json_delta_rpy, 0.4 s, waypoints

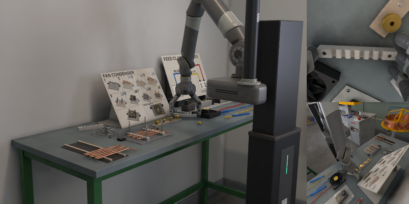R 485 -71 32, 0 0 -100, 78 62 0, 124, tips 0 -76 175, 30 67 178, 0 71 178, -30 67 178. Base. Camera -866 1416 466, 72 -67 -18, -68 -73 0

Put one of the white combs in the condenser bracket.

{"arm": {"position": {"x": -0.1, "y": -0.4, "z": -9.1}, "rotation": {"roll": 0.0, "pitch": -0.1, "yaw": -0.3}, "grip": 0.71, "thumb": {"thumb_x": 0.0, "thumb_y": 2.4, "thumb_z": 0.3}, "index": {"index_x": 0.0, "index_y": -0.5, "index_z": -0.3}, "middle": {"middle_x": 0.0, "middle_y": -4.5, "middle_z": 0.1}, "ring": {"ring_x": 0.0, "ring_y": 0.4, "ring_z": 0.0}}, "base": {"forward": 0.1, "left": 0.0, "turn_left": 0.0}}
